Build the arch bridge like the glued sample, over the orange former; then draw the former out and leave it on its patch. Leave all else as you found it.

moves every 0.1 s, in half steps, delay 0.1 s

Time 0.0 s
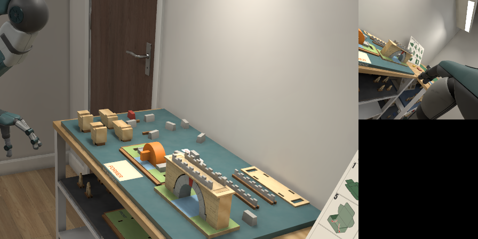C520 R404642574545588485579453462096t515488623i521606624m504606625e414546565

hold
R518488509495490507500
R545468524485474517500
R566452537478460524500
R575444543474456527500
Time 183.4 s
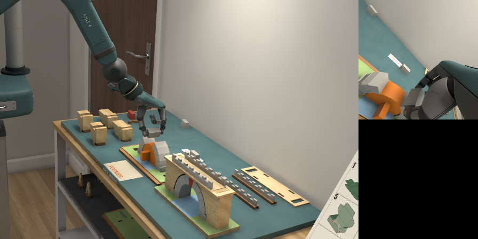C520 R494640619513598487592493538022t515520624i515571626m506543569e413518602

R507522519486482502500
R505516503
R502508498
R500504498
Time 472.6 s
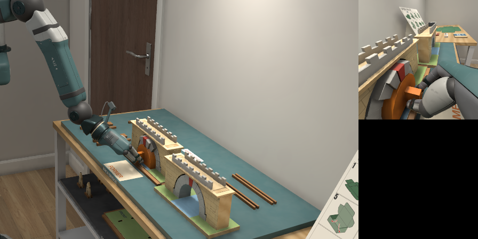C520 R483664616562571534548500412001t516533624i517555626m506544564e393553635

R491498497
hold
hold
R500500500t503524490i505475488
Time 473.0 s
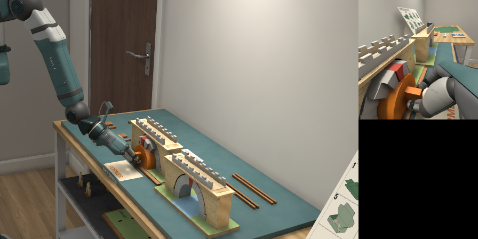C520 R481664615562571533548500412002t515533624i516556626m506545563e393552635

Rt501509498i501491497
Rt500499500i500501500
Rt500497500i500503500
Rt500495500i500505500
Rt500490500i499512499m500500502
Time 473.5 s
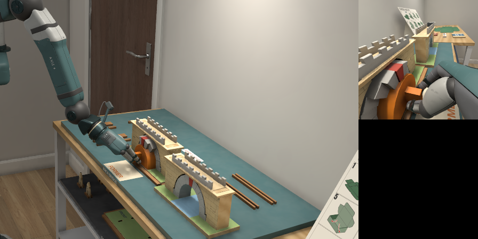C520 R481664615562571533548500412005t515531624i516558626m506545563e393552635

Rt500493500m500499507
Rt500498500i499507500m500499505
hold
Ri500499500m500499504
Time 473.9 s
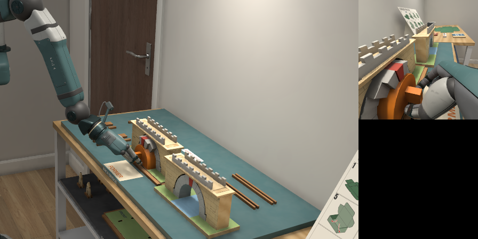C520 R481664615562571533548500412017t515524624i515569625m506544568e393552635

R500498498
R498486498m500499504
R496472499500500502500m500500502
R496458499499498504500m500501502
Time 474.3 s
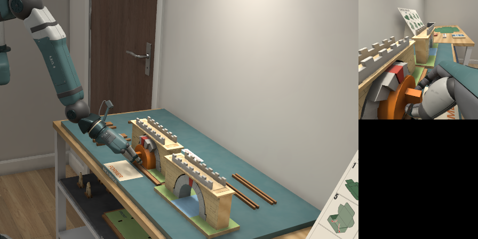C520 R481662615562571533548500412015t515525624i515568625m506542572e392551635

R500450500497498505500t500505500i500496500m500501502
R500452502497496505500
R502460502t500505500i500495500
R505472503498498502500t500505500i500495500
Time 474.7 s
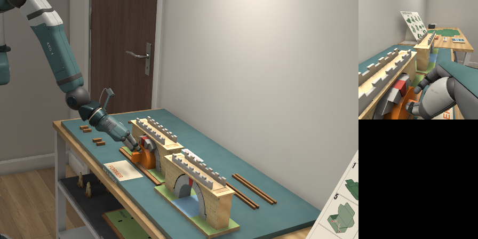C520 R481652615559574533549500413010t515529624i515565625m506543574e389542636

R505484505499498504500t500504500i500495500
R505490503t500504500i500495500
R502496502500500500500t500504500i501495500
R507500503502500498500t500501500i500499500
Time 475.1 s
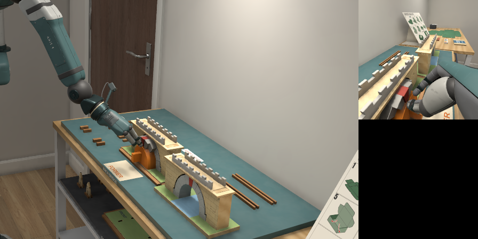C520 R482649615557575534550500414002t515534624i516560626m506543574e388539637

R509502506502500498500t501509497i502491497m500500499
R512502508502500498500t500502500i500498500m500501500
R512500508502500498500t501511496i502489496m500500499
R509500506502500498500t502519492i503481491m500500497
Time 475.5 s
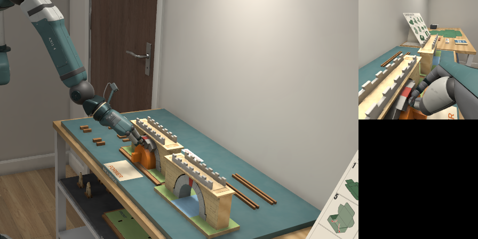C520 R484649617558574534550500414000t516539623i517554625m506544574e389540637

R507500505t503525488i505476487
R500504500t501513494i502487493m500500498
R491508496498500500500t500493500i499507500m500500502
R491506494t500479502i498521502
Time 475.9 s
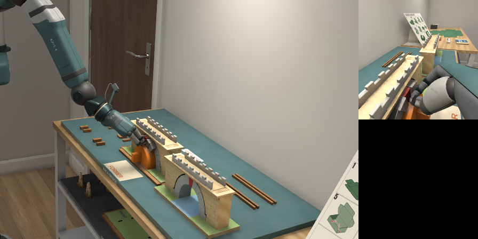C520 R485650617559573535550500414000t515542622i517551623m506543571e389541638

Rt499478502i498522503
R505500503t499482502m500500502
R509500506502500498500
R511500506t500498500
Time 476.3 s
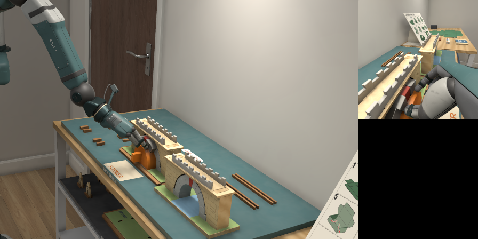C520 R485650617559573534551500414022t515521624i515573626m507543574e389541637

R511500506502500498500
R511500506502500498500
R509500506502500498500i500499499
R509500506502500498500
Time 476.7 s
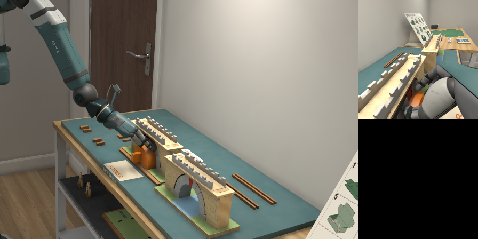C520 R487651618560572535550500414023t515521624i515574626m507543575e390543638

R509498504502500498500
Rt500501500i500499500
R500500500
hold
hold
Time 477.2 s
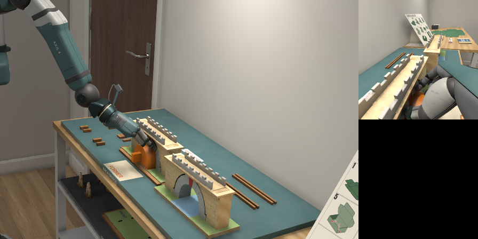C520 R489650619561571536550500414022t515521624i515573625m507543575e391544638

R486500492500502500500
R473500487500504500500
R466510480498504502500
R463524476497502505500
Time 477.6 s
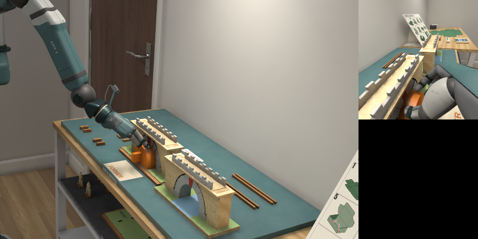C520 R485651617561571535549500413021t515521624i515572625m507543575e390543638

R479540483497500505500
R495546493497498505500
R502540498497498505500
R502530500499498504500
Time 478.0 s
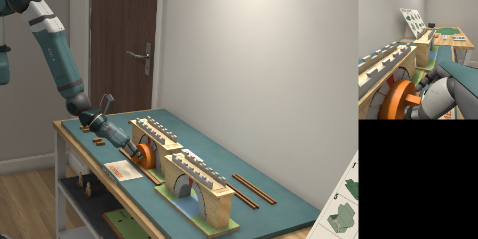C520 R481659614559574533549500413021t515521624i515572625m507543575e391546635

R502522502
R502516502
R502508500
hold
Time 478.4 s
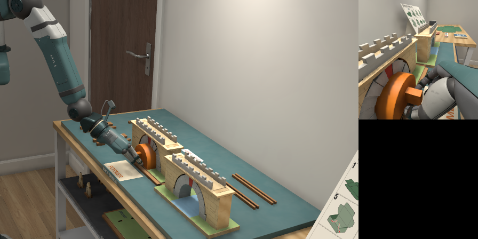C520 R482664615557575533550501413021t515521624i515572625m507543575e392551635

hold
Rt500504500i500495500
hold
Ri500495500
Rt500503500i500495500
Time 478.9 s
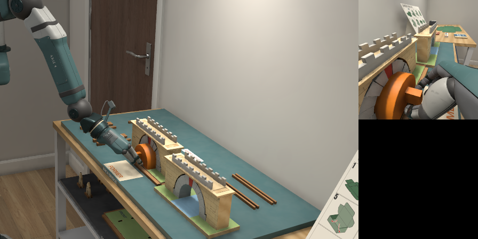C520 R482664614557575533550500413019t515523624i515570625m507543575e392551635

Rt500503500i500495500
Ri500495500
Rt500503500i500495500
Rt500503500i500495500
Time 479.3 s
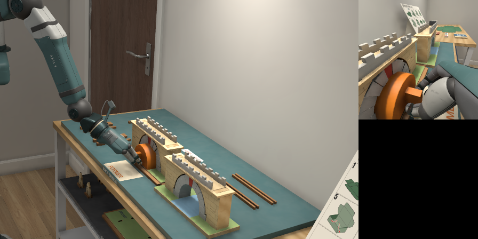C520 R482664614557575533550500413012t515527624i515564625m507543575e392551635

Rt500503500i500495500
Rt500504500i501495500
Rt500504500i501494500
Rt500504500i501494500
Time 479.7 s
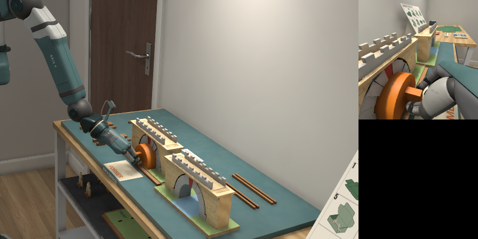C520 R482664614557575533550501413006t515530624i516558626m507543575e392551635

Rt500505499i501493498m500500499
Rt502518494i503482492m500500497
Rt503529488i505471484
Rt504532485i507470482m500500497
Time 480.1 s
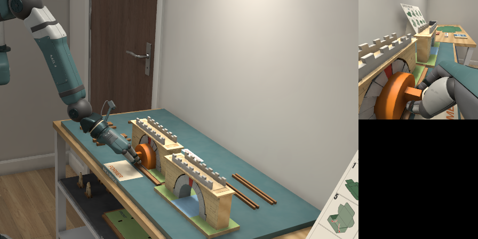C520 R482664614557575533550501413003t515531624i516555626m507543574e392551635

Rt504533485i507468482m500500497
Rm500500497
R498500500t504532486m500500497
R493500497m500500497
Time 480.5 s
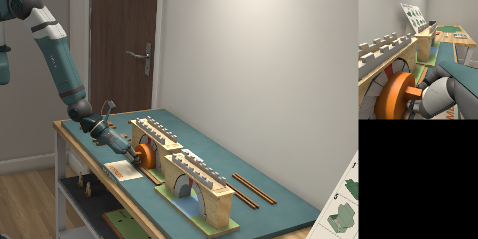C520 R482664614557575533550500413001t515533624i516555625m507544569e392551635

R489500496
R487500494500502500500m500500497
R487500494
Rm500500497
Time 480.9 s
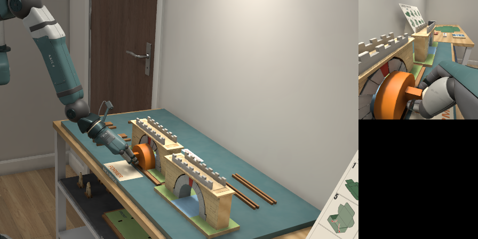C520 R480664614558575533549500413001t515533624i516555625m507544567e392550634

R498500498
hold
Rm500501498
R498498498
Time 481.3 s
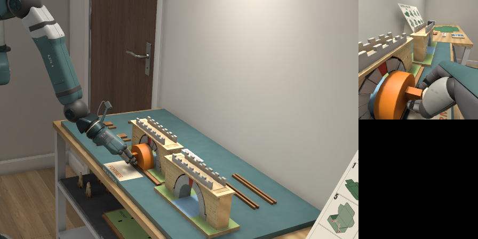C520 R479664613558575533549500413001t515533624i516555625m507544564e392550634

R489498496
R480498489500502500500
R471498483500504500500
R462498478500506500500
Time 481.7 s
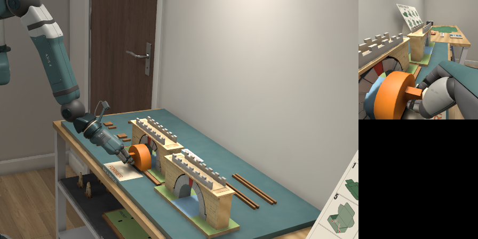C520 R476664611558575532548500412002t515533624i516555625m507545563e391549633

R462498478500506500500
R466502482500506500500
R476510488
R484514493500502500500
